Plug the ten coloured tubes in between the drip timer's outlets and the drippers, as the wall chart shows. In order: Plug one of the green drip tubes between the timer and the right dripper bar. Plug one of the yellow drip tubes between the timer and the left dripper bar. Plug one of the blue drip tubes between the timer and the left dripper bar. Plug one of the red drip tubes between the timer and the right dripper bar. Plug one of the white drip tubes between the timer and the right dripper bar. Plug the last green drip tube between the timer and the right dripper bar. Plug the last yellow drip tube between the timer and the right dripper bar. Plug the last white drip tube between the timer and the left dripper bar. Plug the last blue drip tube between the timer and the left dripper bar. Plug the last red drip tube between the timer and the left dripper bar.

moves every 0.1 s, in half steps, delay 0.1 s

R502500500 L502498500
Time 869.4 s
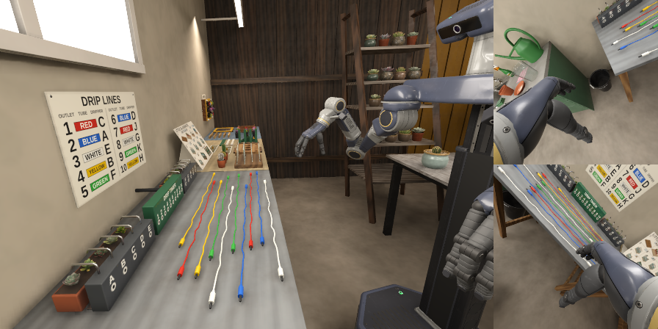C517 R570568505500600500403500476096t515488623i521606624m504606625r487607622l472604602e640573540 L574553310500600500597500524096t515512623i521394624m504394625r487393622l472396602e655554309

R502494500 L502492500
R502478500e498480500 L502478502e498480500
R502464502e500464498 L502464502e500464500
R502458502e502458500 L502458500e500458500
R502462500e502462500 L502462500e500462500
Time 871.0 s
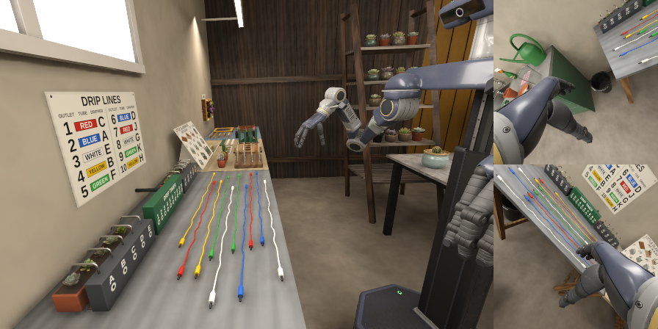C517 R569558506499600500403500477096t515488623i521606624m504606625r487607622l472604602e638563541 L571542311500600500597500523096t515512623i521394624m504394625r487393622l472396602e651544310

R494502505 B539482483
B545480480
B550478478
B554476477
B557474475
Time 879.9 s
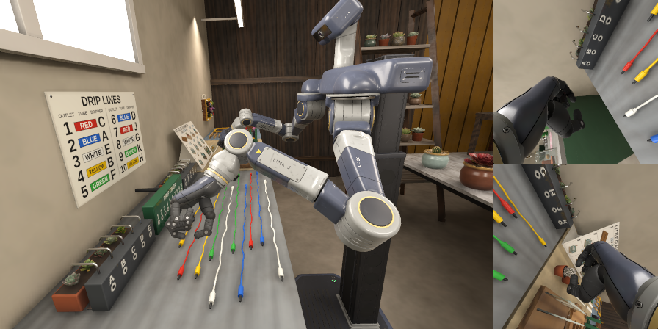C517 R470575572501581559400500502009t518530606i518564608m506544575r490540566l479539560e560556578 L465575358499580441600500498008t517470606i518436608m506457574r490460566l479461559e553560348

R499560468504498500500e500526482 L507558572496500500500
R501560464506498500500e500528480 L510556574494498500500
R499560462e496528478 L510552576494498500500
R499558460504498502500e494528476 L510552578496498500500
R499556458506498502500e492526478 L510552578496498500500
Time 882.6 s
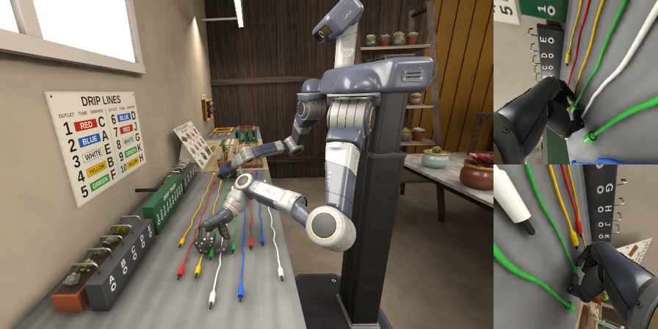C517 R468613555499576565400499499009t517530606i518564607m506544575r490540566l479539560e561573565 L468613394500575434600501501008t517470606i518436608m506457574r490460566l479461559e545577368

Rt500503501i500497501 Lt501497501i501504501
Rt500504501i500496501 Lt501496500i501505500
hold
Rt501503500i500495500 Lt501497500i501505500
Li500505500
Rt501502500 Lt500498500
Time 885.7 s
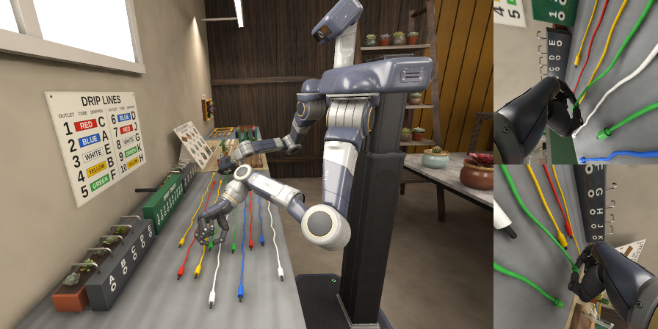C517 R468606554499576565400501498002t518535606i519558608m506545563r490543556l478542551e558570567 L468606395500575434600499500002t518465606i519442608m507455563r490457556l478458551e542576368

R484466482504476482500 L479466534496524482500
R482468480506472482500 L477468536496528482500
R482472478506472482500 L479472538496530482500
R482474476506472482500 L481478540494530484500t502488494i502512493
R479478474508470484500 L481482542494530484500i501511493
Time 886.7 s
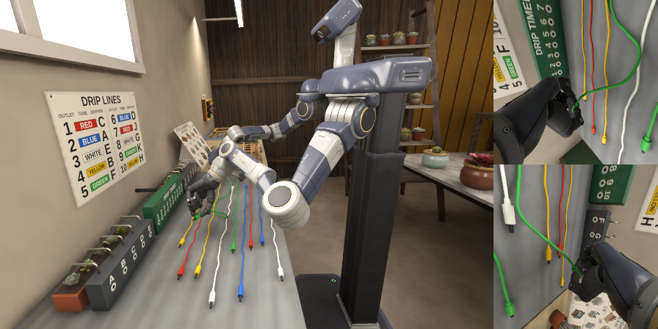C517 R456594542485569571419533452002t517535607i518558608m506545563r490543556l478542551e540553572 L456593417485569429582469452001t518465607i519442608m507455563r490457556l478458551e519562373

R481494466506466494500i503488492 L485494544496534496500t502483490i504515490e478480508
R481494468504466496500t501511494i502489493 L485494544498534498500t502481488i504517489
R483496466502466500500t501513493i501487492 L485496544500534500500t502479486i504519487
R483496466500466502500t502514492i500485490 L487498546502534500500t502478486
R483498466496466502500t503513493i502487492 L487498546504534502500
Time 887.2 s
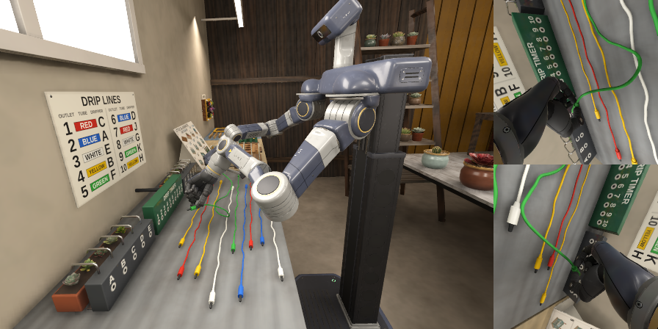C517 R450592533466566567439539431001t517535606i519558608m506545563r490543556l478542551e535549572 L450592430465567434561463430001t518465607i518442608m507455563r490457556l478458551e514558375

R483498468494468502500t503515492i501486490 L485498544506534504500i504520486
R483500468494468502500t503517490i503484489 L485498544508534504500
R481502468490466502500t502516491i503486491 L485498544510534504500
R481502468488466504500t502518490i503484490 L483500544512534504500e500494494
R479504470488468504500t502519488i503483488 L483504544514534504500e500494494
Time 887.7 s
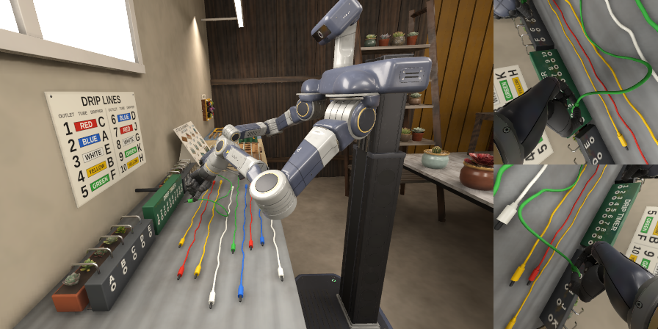C517 R444593523446569549464534413002t518535607i519558608m506545563r490543556l478542551e535547573 L445592443445569453536469412001t518465607i518442609m507455563r490457556l478458551e513557375

R479510472486468502500 L481506544514532504500
R478518478484468500500t503519488i503482487 L477510544516532502500
R474526487486470500500t503521487i504481486e490504492 L473516541516532500500
R472532493488476502500t503521486e486516484 L468532525514526500500
R470536499490482500500t502517489i503484489e486526476 L464546509512518500500
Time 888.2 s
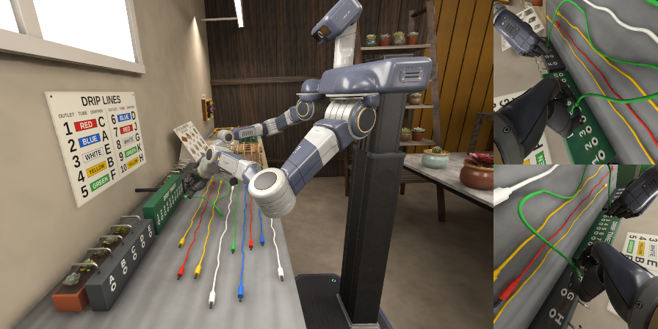C517 R437597516434572522491522403002t518535607i518558608m506545563r490543556l478542551e534547573 L438595457433572481508481402001t518465607i518442609m507455563r490457556l478458551e512556375

R474532499494490500500t502513492i503488492m500501499r500501499l500500499e483524474 L466544501506510500500
R480526498498496500500t501510494i502491494e484514480 L472532499
R492514498t501510495 L486518498
Ri499490494r500499500 Lt502482489i503517489m500499499l500500499
Lt502487492i503513492r500499499
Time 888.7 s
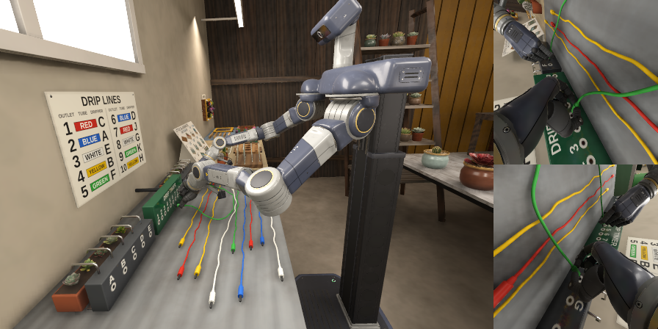C517 R430605516433573513499517401002t518535606i520558608m506546562r490544555l478542550e531551568 L429605458432573490499486401001t518465607i518442609m507455563r490457556l478458551e511556378

L504498500t501490494i501510494
hold
Lr500501500
hold
hold
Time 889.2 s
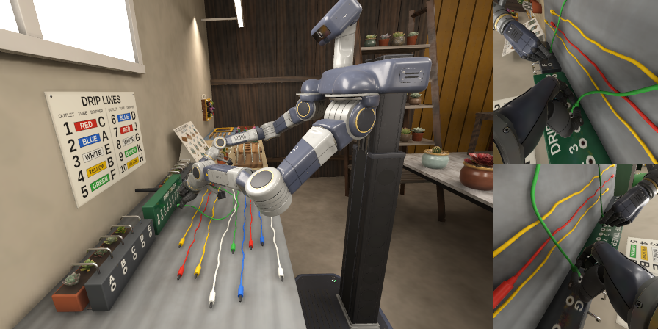C517 R430605516433573513499517401002t518535607i518558608m506546562r490543555l478542550e531551568 L429605458432573490499486401002t518465607i518442608m507454562r490457555l478458550e511556379

R492500496502500486500 L498496498500506494500
R482502492502500476500 L492494498500510488500
R482500492500500482500t501511494m500499501r500500501l501500501 L486496500500506490500
R488498496t501510495i502491495 L488498500
R492496500 L494496500
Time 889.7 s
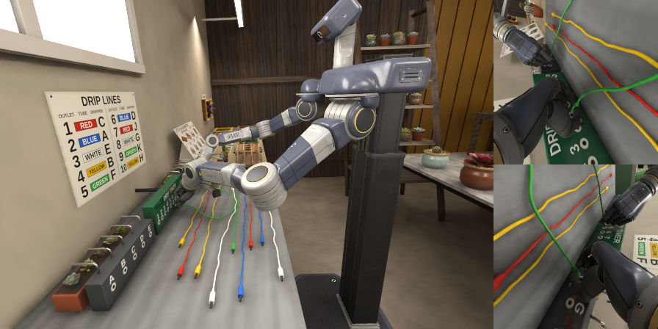C517 R427606515442581513501517402002t518535607i518558608m506545562r490543556l478542550e524548564 L427605459437577493494486401002t518465607i518442608m507454562r490457555l478458550e508554380

R494496500 L496496500
R492496500 L492498498
R488496498 L488498496
R486496498t500511494i502490494 L486498498
R486496500t500513493i502488493 L486500496t501487493i502511494m500500501l501500501
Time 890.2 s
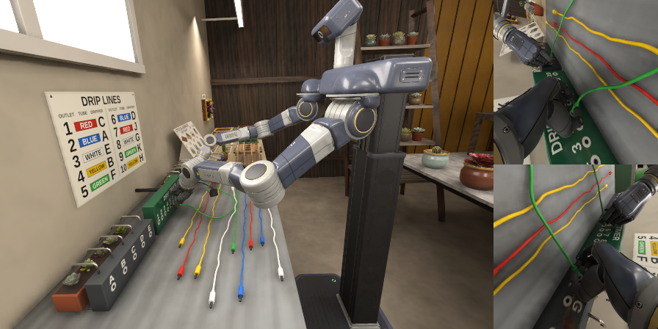C517 R425605515443581513501517402002t520535607i519558607m506545563r490543556l478542551e521548562 L425604459437577493494486401002t519465607i518442608m507454562r490457555l478458550e507553382

R488498502t499515491i502486492 L490500496t501485491i503513492
Rt500517489i502484490 Lt501483490i503515491
Rt500519488i503483489 Lt501481488i504517489
Rt500521486i503481487 Lt501479487i504519488
R496498500t500516491i502485491 Lt501483490i503515491
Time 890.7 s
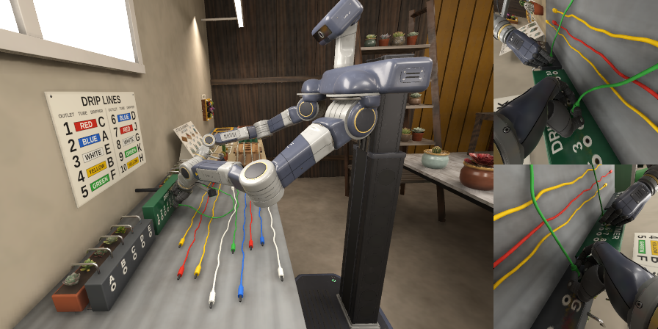C517 R424605515443581513502517402001t520535606i519558607m506545563r490543556l478542551e520548561 L424604459437577493494486401002t519465606i518442608m507454563r490457555l478458551e507553383

R498498500t500506497i501494497 L498500496t500494497i501506497
R502498498t500499500i500501500 L500500496t500501500i500499500
Rt500497500i500502500 L502500496t500503500i500498500
R502498498t500496500i499504500 Lt500504500i500496500
R506498500500500504500t500496500i499504500 L506500500t500505502i500496500
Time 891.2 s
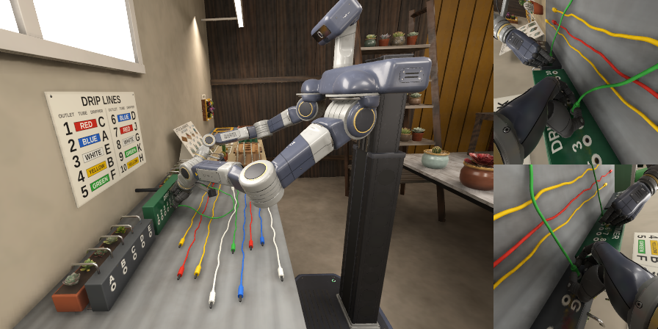C517 R423605515442581513501517401004t520533606i520559607m506545563r490543556l478542551e521548561 L424605458436577493494486401005t519467606i518440608m507454563r490457555l478458551e507553383

R514498500500500508500 L512500500500498504500t500502500i500496500
R524500500500502514500t499499500m500500502r500499501l500499501 L520500500500494508500t499501500m500501505r500501502l500501501
R530502499500502518500t498500500i499501500m500499506r500500503e538514523 L524500502500494508500m500501506r500502506l501502505e510504486
R522500500500500514500r500499504l500498505 L516498502502496506500i499500500m500500506r500501504l500502504e504500492
Ri499501500m500500506l500499503 Lt499500500m500500505r500501506l500502506
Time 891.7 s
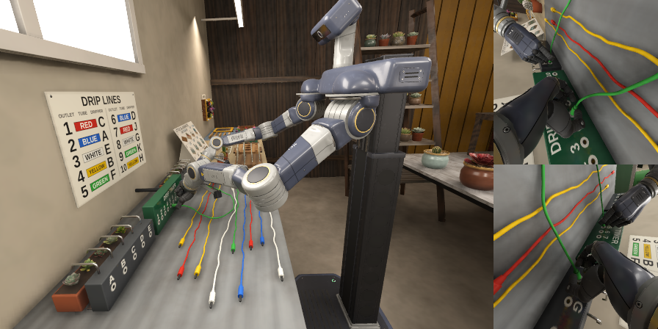C517 R428605515434574514499517402009t519530606i518563607m506544567r490543558l478541552e527551566 L427605459433574491498486401009t519470607i518436608m507455568r490459559l479460554e509554380

Rt499500500m500500506r500497504l501499505 Lm500501505r500501505l500501504
Rr500498504l501499504 L500500498r500501505l501500504
R502498498l501499504 Lr500500502
Rm500500501r500500502l500500502 Lr500500501
Rm500500501r500500502 Lm500500501
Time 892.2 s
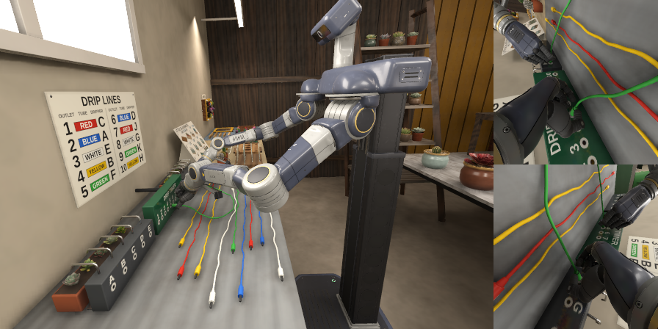C517 R428605515433573514499517402009t518530606i518564607m506544573r490540564l479539559e529551566 L427605459433574491499487401009t518470607i518436608m507456573r490460566l479461560e509554379

hold
Rt500504500i501496500 Lt500496500i501505500
Rt500505500 L502500498498500500500t500495500
R504500498i501495500 L504502498i501506500
Ri500495500 Li501505500
Rt500501500i500496500 Li500505500
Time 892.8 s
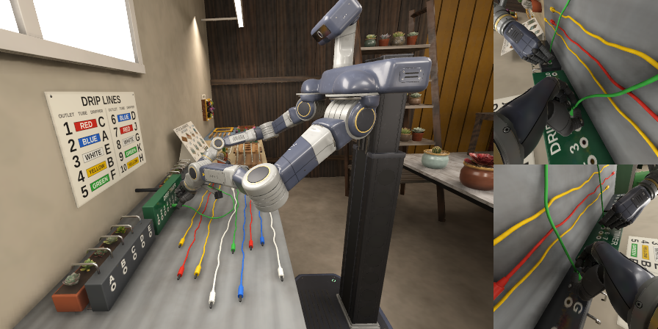C517 R428605515433573514499517402003t518534606i519560608m506543574r490540566l479539559e529551566 L427605458433574490499486401002t518466607i518441608m507456574r490460566l479461560e509554379

R502496498t499501500i500495500 L502494500t499498499i500505499
R500494500t500502500i501495500 L500492500t499497499i500505499
R496494500t500503500i501495500 L496494500t500501499i500501499
R492496500t500501499i500498499 L492496498t501496497i501505497m500500499r500500499l500500499
R488498500t500505496i501495496m500500498r500501498l500500499 L488496498t501491495i502509494m500500497r500500497l500500497
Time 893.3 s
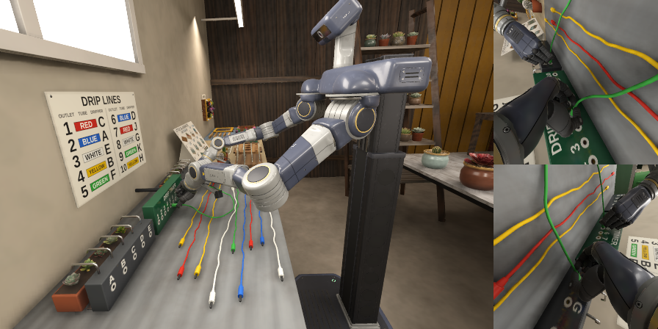C517 R428605515433573514499517402000t518535607i519555609m506543574r490540566l479539559e528551566 L427605459433574491498486401000t517465607i519446608m507456574r490460566l479461560e509554380

R484498500t500511494i502489493m500500497r500500497l501500497 L484498496t501488494i503512493
R482498500t500513494i502488493m500500497 L482496494m500500497r500500497l501500497
R480498502m500500497r500500497l501501497 L478496492m500500497r500500497
R478498502m500500497r500500497 L474496493m500500497l501499498
R476498503m500500497r500500497l500500498 L472496493i502511494m500500497r500500497l500500498
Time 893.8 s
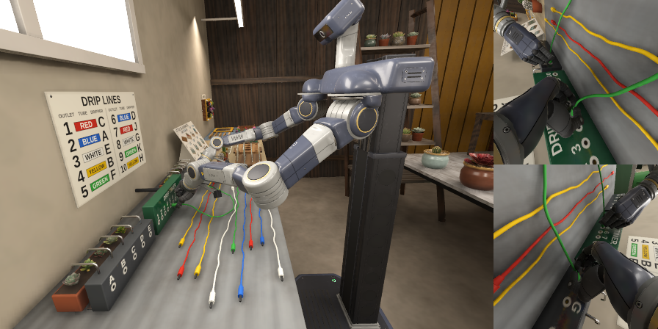C517 R427605514433573513499517401000t520535606i520554607m506544571r490540563l479539557e527551565 L426605459433574491498486401000t519465606i519446607m507456571r490460562l479461556e508553381

R480500502m500500497r500500497l500500498 L472496491
Lm500500497r500499497l500500498
R490500500m500500497r500501498l500501498 L484496492
R498502500 L494498494m500500497l500499498
R500502500m500500497r499501498l500501498 Lr499499499
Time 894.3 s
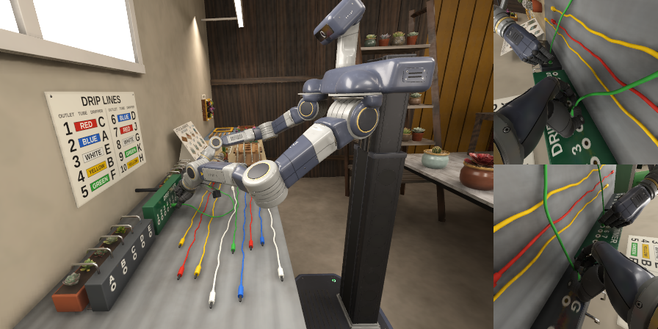C517 R426605515433573513499517401000t520535606i520554607m506544567r491540559l479540553e526551564 L426605459433574491498486401000t521464605i520447607m507456566r491459558l479460553e508553382

L494498494
Lm500499499r499499499l500499499
Rm500501499r500502499l500501499
Rr500501500 Lr500499499
R498500498t498508495i500493495m500500502r500500501l500499501 L496498496t499493497i500507496m500500502r500500501l500500501
R500498498t498500500i499502498m500499507r500499506l501498505 L500500496t498501500i499497499m500501507r500501504l501501503
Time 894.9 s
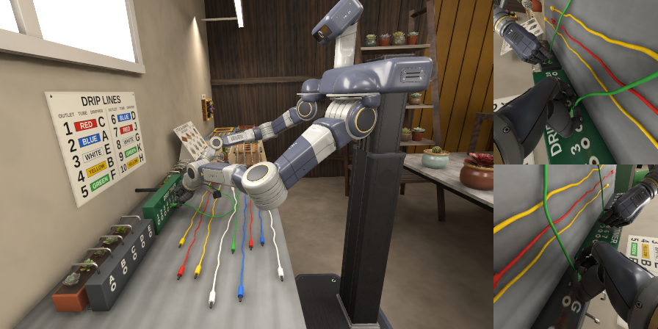C517 R426605514433573514499517401000t520535607i520554608m506545563r490542556l478542551e527551565 L426605459433574491498486401000t519464605i520447607m507455563r490458556l478458551e508554381

Rt498495501i498509500m500500508r500497506l501498507 Lt498506503i498490501m499501509r500500506l501502507
Rt498494502i499510501m500500506r500499507 L500498498t499507502i498489501m499500505r500501505
R502496498t498493502m500500502l500499504 Lt498508502i498491501m500500505r500500502
R504498500t497495500m500500502r500501503l500500502 L504498498i500497500m500500502r500500502l500500502
R508500502m500500503l500500501 L508498500t500501500m500500502r500500502
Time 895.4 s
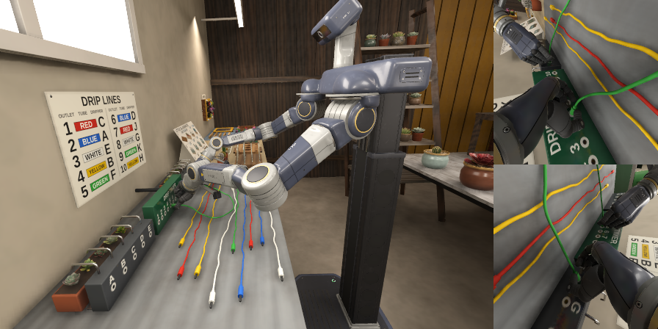C517 R426605514433573514498517402010t518529607i518564608m506544571r490540565l479539559e527551565 L426605459433574491499486401010t517471607i517435608m506456573r490459563l479460558e509554380

R514502502t500500499i500499500r500500501 L510498498t500499500i500501500r500500502
Rt501502500 Lr500500502
Lr500501501
Lr500501501
hold
hold
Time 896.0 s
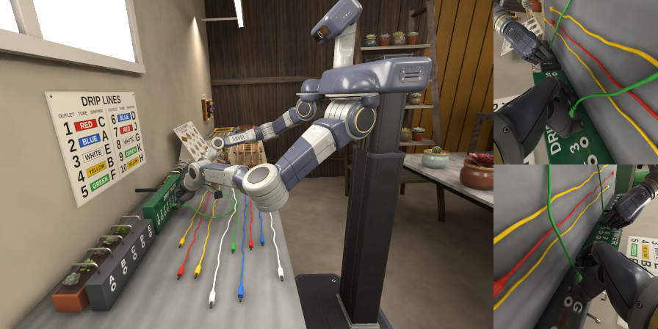C517 R428605515433573514499517402009t518530607i518564608m506544574r490540566l479539559e529552566 L427605458433574491498486401010t517471607i518435608m506456574r490460566l479460559e509554380

L504498500t500496500i500505500
Li501505500
Lt501496500i501505500
Li501506500
L502498500t500498500i500505500
L500496500t500498499i501506499
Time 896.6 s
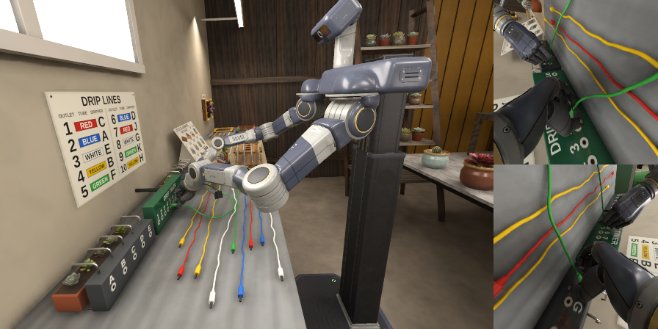C517 R428605515433573514499517402009t518530607i518564608m506544574r490540566l479539559e529552566 L427605459433574491498486401002t518466607i519442608m506456574r490460566l479460559e509554380

L496496500t500497499i501506499
L494496500
L490496498t500498498i500503498
L486496496t500493496i501507495m500500498r500500498l500500498
R502500498 L484496494t500488494i502511493m500500497r500500497
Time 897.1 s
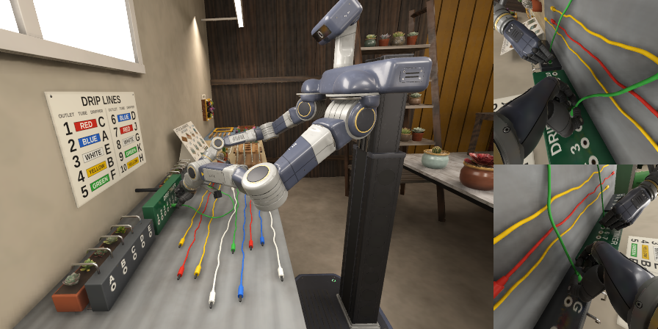C517 R428605515433573514499517402009t518530607i518564608m506544574r490540566l479539559e529552566 L426605459433574491498486401000t518465606i519446608m506456574r490460566l479460559e509554381

L482496492500498502500i502512493m500500497r500500497l501500497
L478494492m500500497r500500497
L478494492m500500497r500500497l501499498
L482494494t500489495m500500497r500500497l500500498
hold
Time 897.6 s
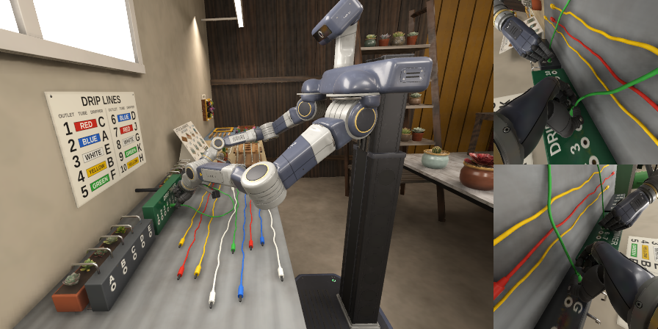C517 R428605515433573514499517402009t518530607i518564608m506544574r490540566l479539559e529552566 L425605459434574490498486401000t519464605i520447607m506456569r490460561l479460556e508554382

L492494496i501511494m500500497r500499497l500500498e496492500
L500494498e498494496
L502496498m500500497r500499498l500499498e500496496
L500494498
Lm500499498r500499499
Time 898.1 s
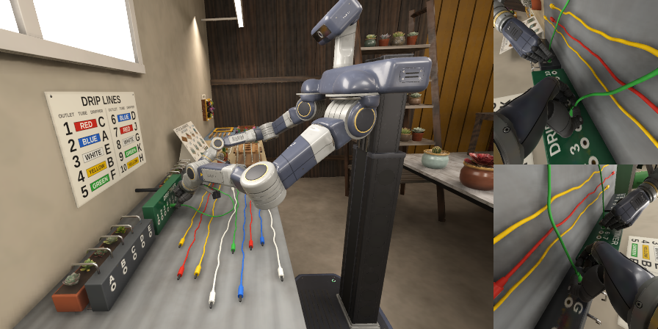C517 R428606515433573514499517401009t518530607i518564608m506544574r490540566l479539559e529552566 L425605459433574490499486401000t518464605i519447608m506456566r490459558l479460553e508553381

Ll500499499
Lm500499499
Lt500493496i501506495m500500502r500500501l500500501
Lt500501500i500496499m500502504r500503503l500501503
Lt499506501i499490500m500501506r500501506l501503506
Lt500507501i499489500m500501508r500501505l501502506
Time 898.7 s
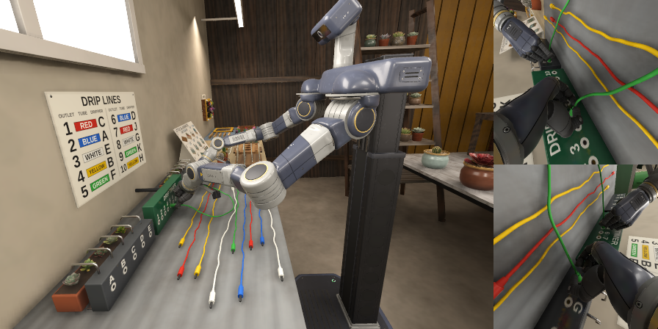C517 R428605515433573514499517402009t518530607i518564608m506544574r490540566l479539559e529552566 L425605459433574490499486401000t518464605i519446607m506456565r490459558l478459553e508553381

Lt499507502i499491501r500500504
Lt499503501i499497500m500500505
Lr500500502l500500501
Lt500499500i500501500l500500501
Lr500500502
R504494500 L506496498
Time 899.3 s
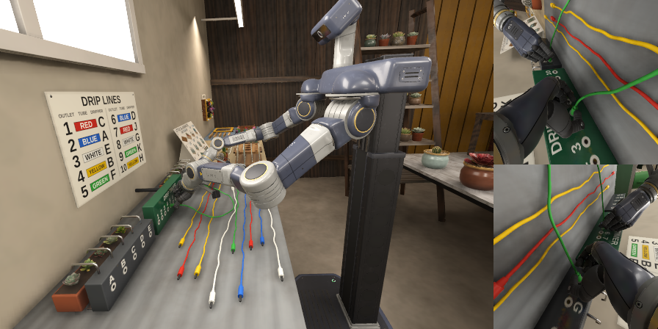C517 R428605515433573514499517402009t518530607i518564608m506544574r490540566l479539559e529552566 L425605459433574490499486401010t517471607i517435608m506457575r490460565l479461559e508553381

R514478500e500484512 L514482498
R524462502500502500500 L522466498500498500500
R530452507500514500500 L528456495500486502500
R530454517498528502500 L530456487502472502500
R525466532496536502500 L525466473502464502500
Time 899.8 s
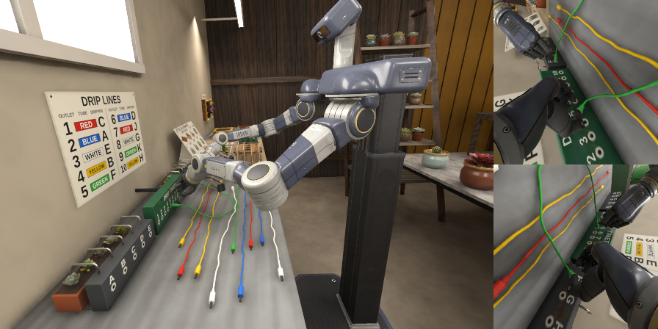C517 R433597516434573518491517402009t518530607i518564608m506544574r490540566l479539559e531547571 L429598458433573485506486401009t517470607i518436608m506457575r490460566l479461559e509552378

R519480544496538502500 L517476460502462502500
R513488548496538502500 L513486454504462502500
R511492548496538504500 L511492454504462502500
R511492548498538504500 L511494456502464504500
R511494546498538502500 L509494456502464504500
